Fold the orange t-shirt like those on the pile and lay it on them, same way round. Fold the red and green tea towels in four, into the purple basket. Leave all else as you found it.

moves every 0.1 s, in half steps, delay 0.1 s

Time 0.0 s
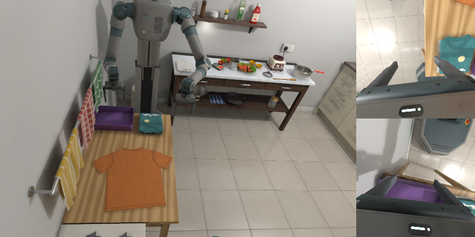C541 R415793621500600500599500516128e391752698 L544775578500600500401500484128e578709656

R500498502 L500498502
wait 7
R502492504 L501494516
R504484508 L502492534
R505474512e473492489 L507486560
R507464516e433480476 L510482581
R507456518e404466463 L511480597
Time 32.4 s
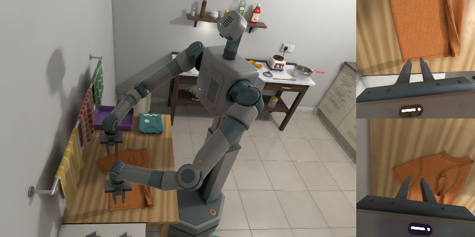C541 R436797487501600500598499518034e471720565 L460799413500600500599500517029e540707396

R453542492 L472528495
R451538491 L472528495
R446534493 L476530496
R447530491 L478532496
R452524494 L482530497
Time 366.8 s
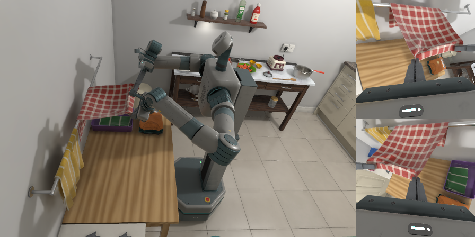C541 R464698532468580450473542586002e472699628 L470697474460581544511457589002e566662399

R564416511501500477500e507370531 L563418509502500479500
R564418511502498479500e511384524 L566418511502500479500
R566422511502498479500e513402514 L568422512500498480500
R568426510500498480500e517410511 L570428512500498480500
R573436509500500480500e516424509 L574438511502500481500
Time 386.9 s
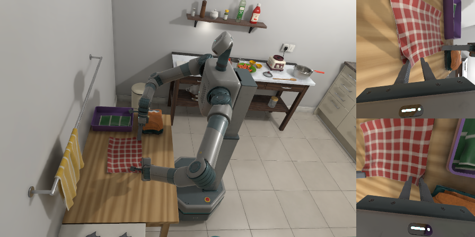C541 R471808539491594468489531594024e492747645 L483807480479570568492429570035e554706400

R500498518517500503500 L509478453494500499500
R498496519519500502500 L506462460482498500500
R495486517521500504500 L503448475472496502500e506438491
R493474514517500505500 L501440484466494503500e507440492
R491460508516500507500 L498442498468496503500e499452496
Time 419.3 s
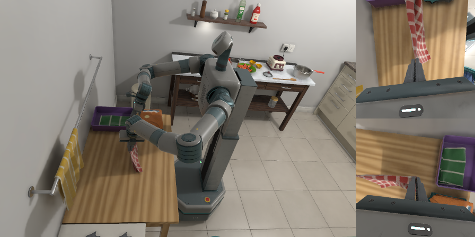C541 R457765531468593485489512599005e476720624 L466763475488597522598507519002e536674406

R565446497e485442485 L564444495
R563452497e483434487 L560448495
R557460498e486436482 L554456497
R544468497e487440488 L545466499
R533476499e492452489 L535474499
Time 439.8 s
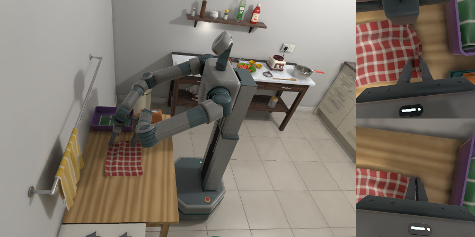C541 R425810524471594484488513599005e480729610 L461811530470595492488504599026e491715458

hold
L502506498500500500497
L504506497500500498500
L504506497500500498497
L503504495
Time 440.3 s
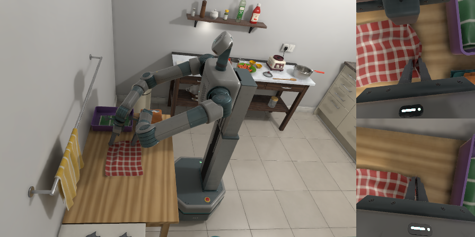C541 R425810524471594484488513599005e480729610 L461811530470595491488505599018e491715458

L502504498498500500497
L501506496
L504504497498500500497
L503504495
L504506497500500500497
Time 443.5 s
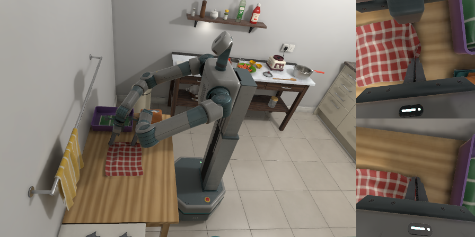C541 R425809524471594485488512599005e479729610 L462811528470595489489508599003e491714458

R503450495503500504500 L497448496503498505500
R497444495503500505500 L495440497504500507500
R495442495503500505500 L493438495506500509500e503464477
R491440496504500507500 L491438496506500509500
R489440496504500507500 L489438494504500511500
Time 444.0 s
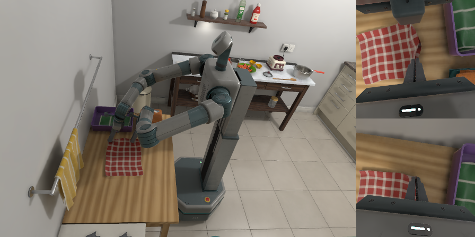C541 R424799522468594487488510599005e477723610 L461800526465593492488504599003e492709453

R489440498502502508500 L489438496504502511500
R489438498502502508500 L489438496504502511500
R490440500502502508500 L489438498506500511500
R490438500502502510500 L490436500506500511500e506468482
R490440502502502510500 L490436500504500511500e506468480
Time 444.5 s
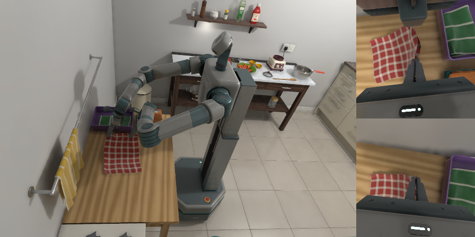C541 R422786521462592489489507599005e475717609 L458787525458591496488499599003e494703448

R490442502502502510500 L490438500504502511500e506468482
R492450502 L490448502504500509500e505472485
R494462501503500505500 L492460502504500507500
R496476501 L496476501
hold
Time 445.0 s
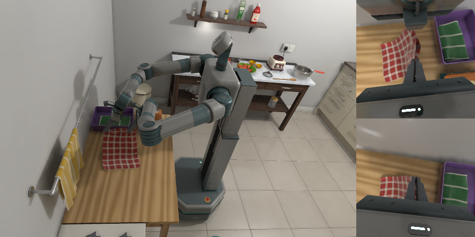C541 R420775521457590491489505599005e474710609 L456776525452588499489495599003e495695444

hold
hold
R501490504498500500500 L503492504
R500482502498500502500 L501482504500500502500
R498470502 L498470502501500504500
R498462502497502505500 L496462503501500504500
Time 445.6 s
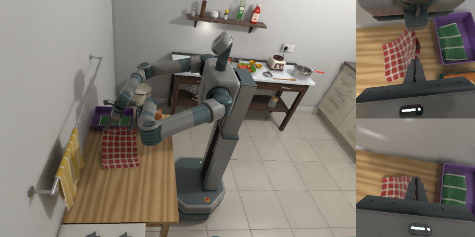C541 R419774521456590491489505599005e474709609 L455774525451587500489494599003e495695444

R495452503497502505500 L496454503501500506500
R495444503497502507500 L493444504501502506500
R491434506495502507500 L491436504502502508500
R491430506495502507500e496480509 L489430504502500508500e501458496
R488426509496502509500e493460514 L489426506502500510500e499456496
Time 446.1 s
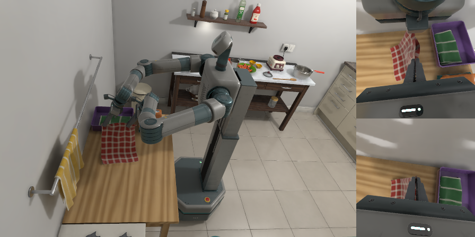C541 R418763522453587489490507599005e473704611 L453764525447585501490493599003e496690442

R488428509496500509500 L489426506500500510500e500456502
R486426511496500509500 L488428509500500510500e500460502
R487428515495502507500 L486428513502500508500
R485426524497502507500 L485426524502502508500
R483426534497504507500 L482424532502502508500
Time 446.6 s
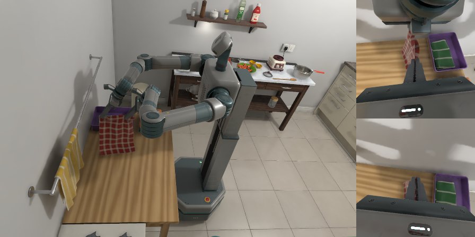C541 R414746524447584487491510599005e471695615 L450747527442581502491491599003e496679443

R481428545497502507500 L480426543502502508500
R481436553497504507500 L480432549502500508500
R481448557497502507500 L481446555500500508500e476468550
R484460559499502506500 L484460559499502506500e476472550
R486474560499502504500 L486474558
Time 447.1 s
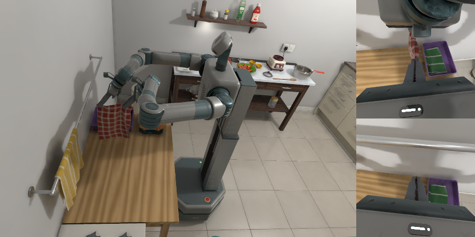C541 R410735533443581487492511599005e471689623 L446735536438578503492490599003e493673449

R486484562 L488484560501500504500
R487492564 L487490564
R486494568 L488492568
R487494572500500502500 L487492572
R487494576 L489494574e476498570
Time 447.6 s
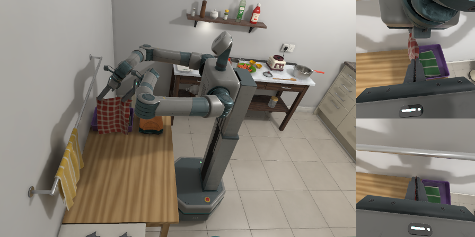C541 R406732547442580487493511599005e472688635 L442732549436577503492490599003e487670462

R489494576 L490494578500502502500e477498576
R490496578 L490494578e480500578
R490496578 L490494578e482502577
R488498578 L488496578500500502500e484504577
R488496578 L488496578e486504579
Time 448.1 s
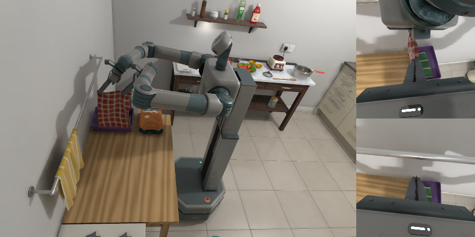C541 R404731563441580487492511599005e475688649 L439731566436577503493490599003e482669478

R488498578500500502500 L490498578e488506580
R489498576 L489498576e491506575
R489498574 L489498574
R489500572 L489498572501500504500
R488502570500500502500 L488500570
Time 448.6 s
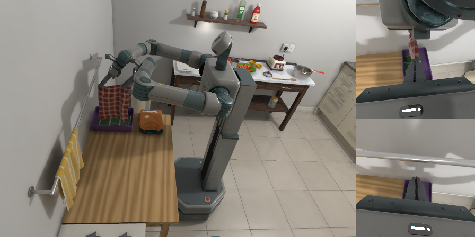C541 R400731580441579487492511599005e479689662 L436731582436576503492490599003e480670495

R488504570 L490504570
R488504570 L490506568
R489506564500500502500 L491506563e503508563
R490506557 L492506557
R492506549 L494504548
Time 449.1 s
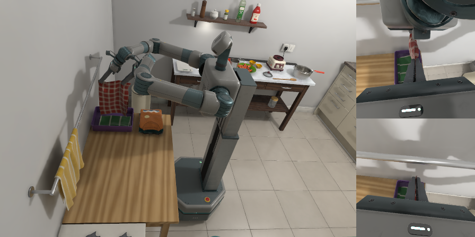C541 R397733595440579487492511599005e485691673 L433733597435576502492490599003e480672510

R494504540 L494504540
R496504531500502502500 L496502529501500504500
R498502521 L497500523
R501502512 L501500512
hold
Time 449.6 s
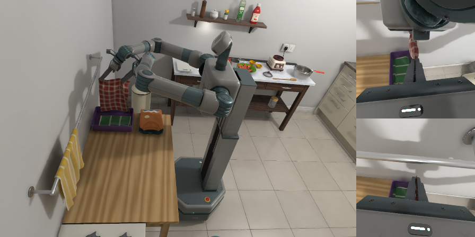C541 R396734603439578487493511599005e488692678 L432734605434575502492490599003e481673519

R502498500
hold
hold
hold
hold
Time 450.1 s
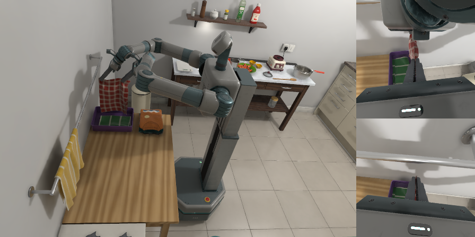C541 R396734603439578487493511599005e488692679 L432734606434575503492490599003e481674520

R503496495 L503496495
R503496493
hold
hold
L504498497
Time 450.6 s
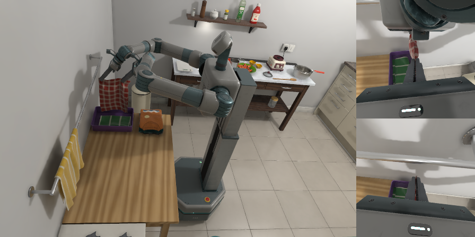C541 R396734603439578487493511599005e488692678 L432734605434575503492490599003e481674519

hold
hold
hold
hold
hold
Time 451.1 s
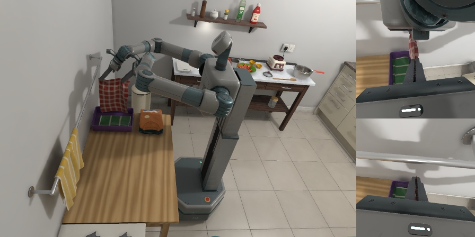C541 R396734603439578487493511599005e488692679 L432734605434575503492490599003e481674519

hold
hold
hold
hold
hold
hold
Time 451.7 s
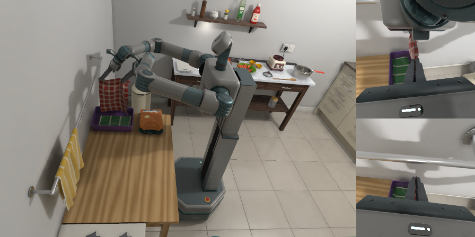C541 R396734603439578487493511599005e488692679 L432734605434575503492490599003e481674519

hold
hold
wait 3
R504504497 L502504498
R504514497 L502514498
R502526498500498500500 L502526498500500498500
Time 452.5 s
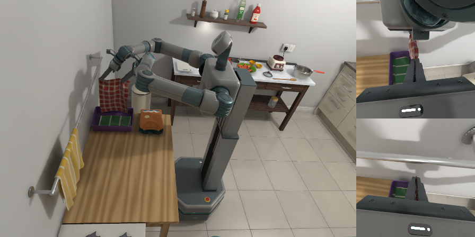C541 R396735603439578487493511599005e488692679 L432734605434575503492490599003e481674519

R501534496 L501534496
R501538494 L501538494
R503540485 L501540487e496526493
R504538471 L504540472502500500500e495520475
R504534458 L506536460
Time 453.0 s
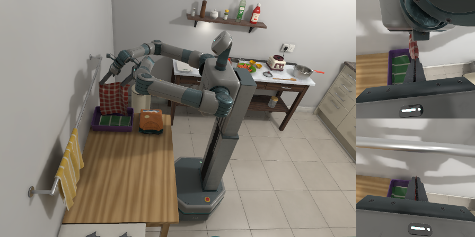C541 R396743602439578486492511599005e488696678 L431743604434575502492490599003e480678519

R506532450 L506530450
R505526448 L505526446
R505522448 L505524448
R507520447 L505522448
R507520447 L507520447
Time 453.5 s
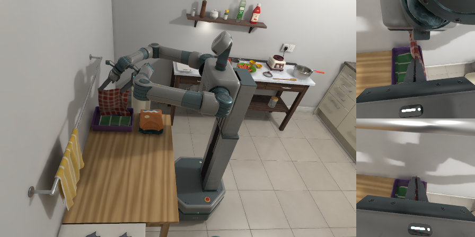C541 R396750590439578487492511599005e484700670 L432750593434575503492489599003e479682508

R507520447 L507520447
R506522450 L507522447e499510455
R506524450500500500500 L506526450e500512459
R506528452 L507528454500500498500e500514461
R507528454 L507530454e501516457
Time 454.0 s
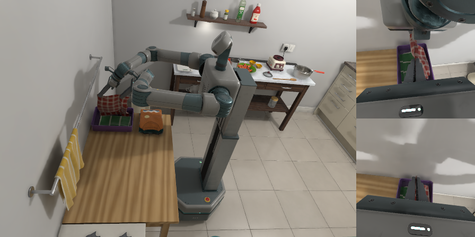C541 R397755581440579487492511599005e481703664 L433755584434575503492489599003e478684500

R507532456e485514460 L507532456
R507534456500500498500e488518462 L507534456500500498500
R506530460 L506532460
R507528464 L505530464
R506524472 L504524471
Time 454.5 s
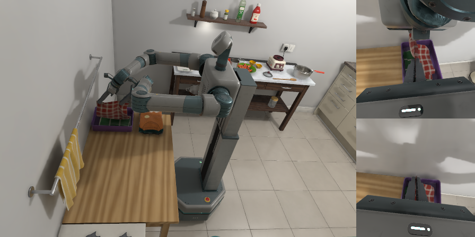C541 R398762572440579487492511599005e479706656 L434762575436576503492490599003e479688492

R504518479 L506518480
R504510489 L503510487
hold
hold
hold
hold
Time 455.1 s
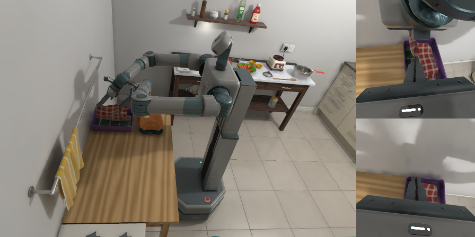C541 R398765569440579487492511599005e478709653 L434765571436576503492490599003e479690488

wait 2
R502500489502500498500 L504500491
R504502481 L504502481498500498500
R506506468500498498500 L506506468496502499500
R506510460500498498500 L506508460495502497500
R505514458497500496500 L505512456493502497500
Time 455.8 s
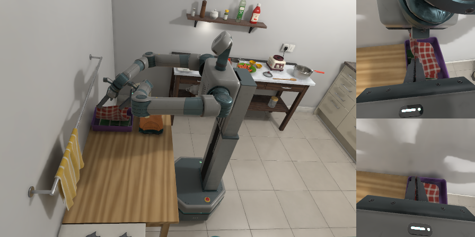C541 R398766565441580486492511599005e477709651 L434766568436577502493491599003e480690486

R505516458497500496500 L505516458493500497500e504500479
R506520460497500495500 L506520460495500495500
R505522464497498495500 L504522462496500493500
R505526464496498493500 L505526464496500493500
R505528466496498493500 L505530466496500493500
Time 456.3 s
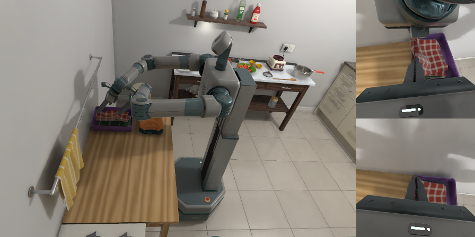C541 R399770557445582485492513599005e476711643 L435770560439579499493495600003e481690480

R506526470496500493500 L504528472496500493500
R506522478499500494500 L504522479
R505514487499500496500 L503514487499500496500
hold
hold
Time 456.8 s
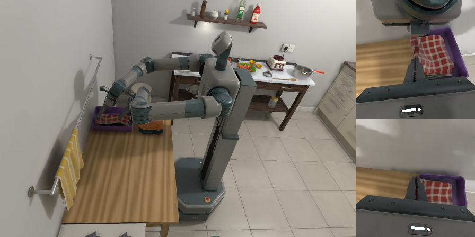C541 R399776552449584483492515599005e476714638 L435776555442582498493498600003e481693476

hold
hold
hold
R500498502 L502498502
hold
hold
L502498502
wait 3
R503500505500500498500 L500502502498500498500
R504506509497500496500 L501506506495500497500
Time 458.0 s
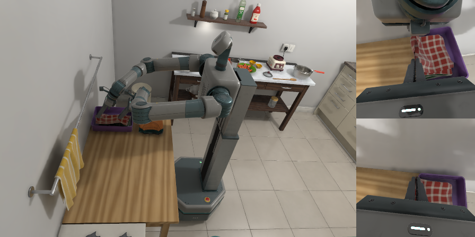C541 R399776552449584483492515599005e476714638 L435776555443582498493497600003e481693476

R501512516494498493500 L501514512492500493500
R502518520494498491500 L501518516492500491500e492502540
R501520526494498489500 L501524522489500488500
R501522533492498489500 L499526527489498488500
R500522537492498489500 L501528533487500488500
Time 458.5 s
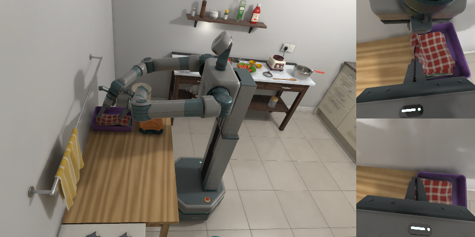C541 R399779555453586480492519598005e476715641 L435779557447584494492503600003e480693482

R500520539490500492500 L499526535490500492500
R500516541492500493500 L500524539491500494500
R498514541491500496500 L500524539491500496500
R498514541491498496500 L501524543491500496500
R499514543 L499522543491500496500
